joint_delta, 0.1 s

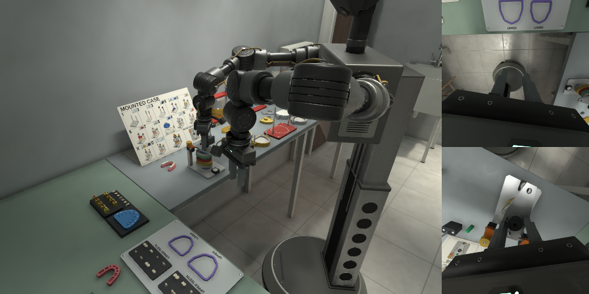R joints 92 -3 -108 60 -75 11 157, 596 -34 132, 0 0 -100, 5 100 0, 36. L joints 123 54 -124 123 -75 12 12, 432 374 251, 0 0 -100, 60 -80 0, 32. Torso joints 834. Base. Camera 407 1061 755, 9 -86 -50, -99 -11 0

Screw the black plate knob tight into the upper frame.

R513499472515523521348508 B500500500
